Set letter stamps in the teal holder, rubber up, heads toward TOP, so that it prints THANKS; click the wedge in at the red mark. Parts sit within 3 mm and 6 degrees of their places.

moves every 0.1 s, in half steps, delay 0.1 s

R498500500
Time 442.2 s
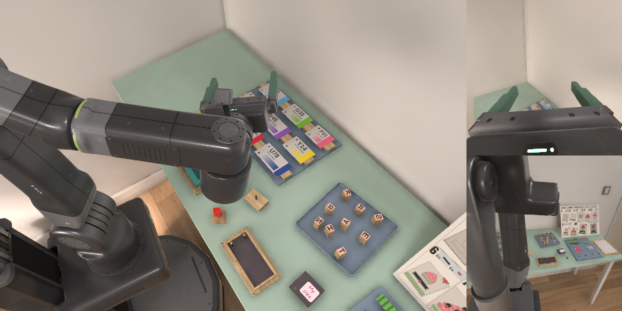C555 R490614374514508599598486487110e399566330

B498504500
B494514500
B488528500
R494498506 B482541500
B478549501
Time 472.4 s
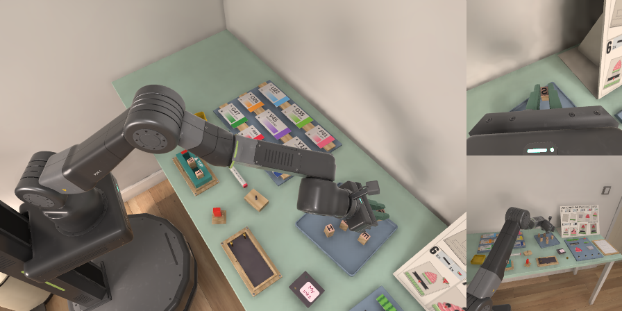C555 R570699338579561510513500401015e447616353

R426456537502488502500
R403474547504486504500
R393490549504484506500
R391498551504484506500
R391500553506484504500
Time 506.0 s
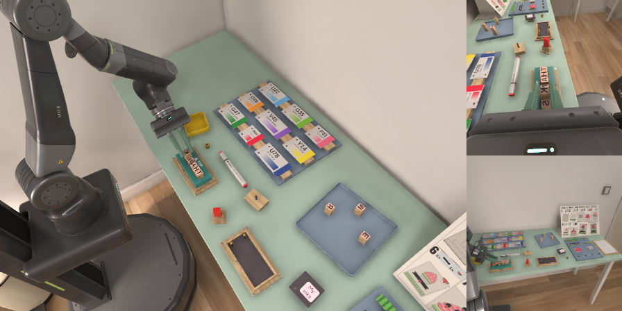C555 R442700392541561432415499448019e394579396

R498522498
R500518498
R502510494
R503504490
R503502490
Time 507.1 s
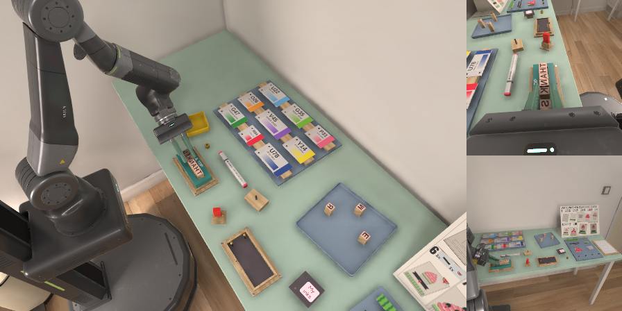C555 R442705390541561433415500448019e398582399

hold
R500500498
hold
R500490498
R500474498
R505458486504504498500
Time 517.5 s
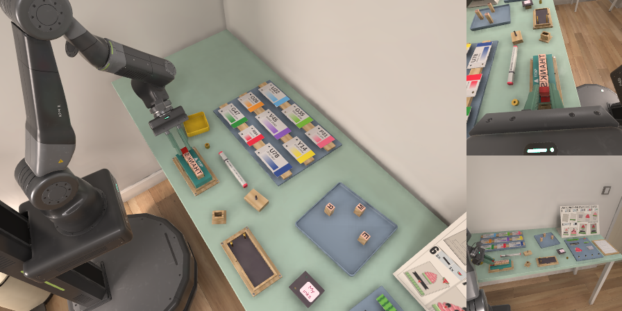C555 R438704397538567437414500448020e394580398

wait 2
R500506498
R500502498
R500498498
R500494498
hold
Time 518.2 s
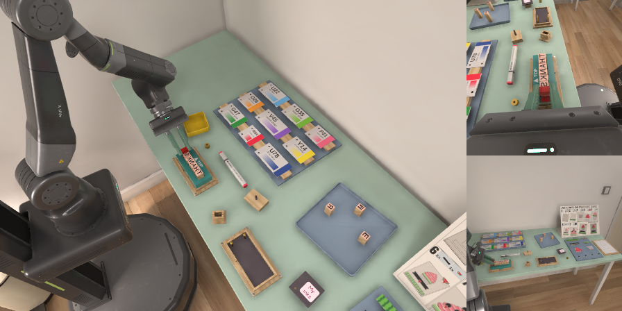C555 R438704397538568437414500448019e394580398

R498494498
R498496498
hold
hold
R498502498
R498504498498500500515
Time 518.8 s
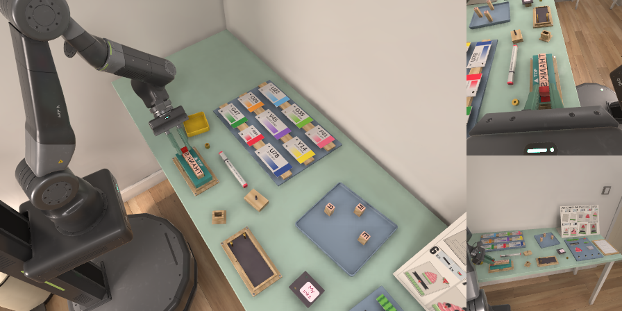C555 R438703397538569438415500448019e393579397

hold
R498502498500500500500
hold
R500500498
hold
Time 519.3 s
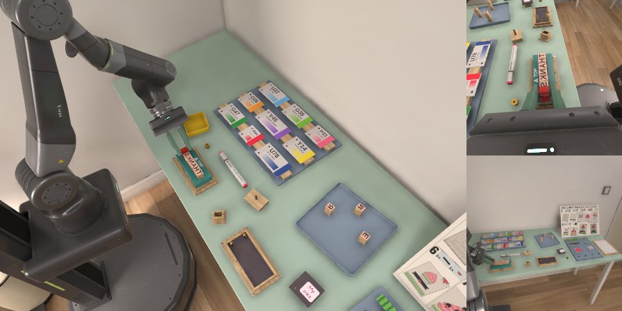C555 R438704397538568438414500448034e394580398

R498496500500500500518
R496484504
R493466511
R484444523
R476428536
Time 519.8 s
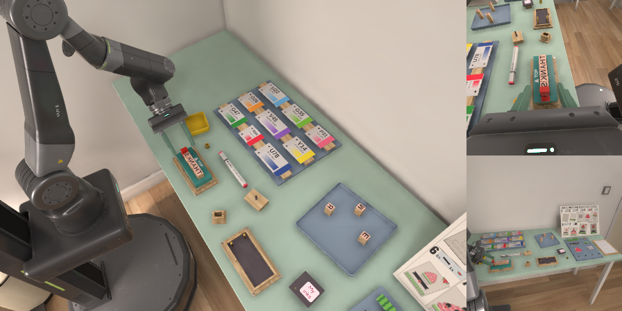C555 R438700398538568438414500448052e391578396

R467428550
R464438559
R469452550
R478466536
R487484519
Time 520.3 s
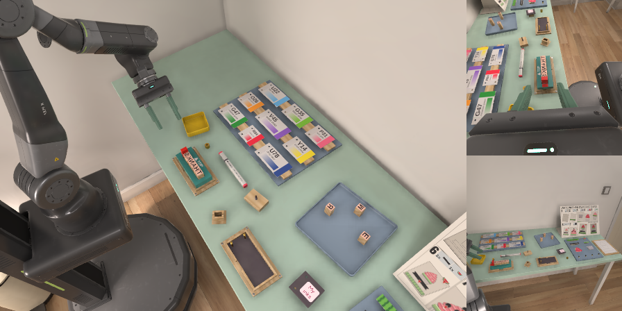C555 R430683411538568438415500448052e380573391

hold
hold
hold
R500498498
hold
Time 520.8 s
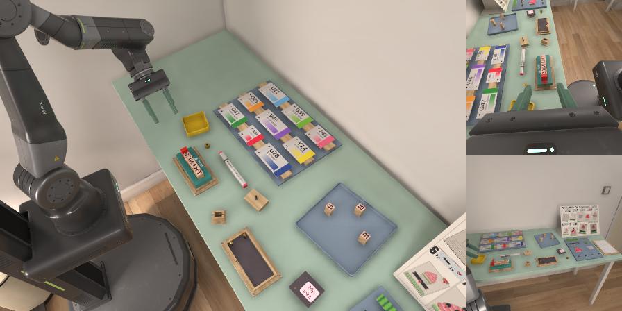C555 R428681414538568437414500448052e379573392

hold
hold
hold
hold
hold
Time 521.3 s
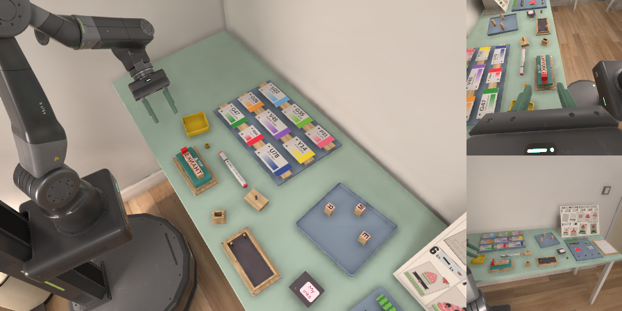C555 R428681414538568437414500448052e379573392

done
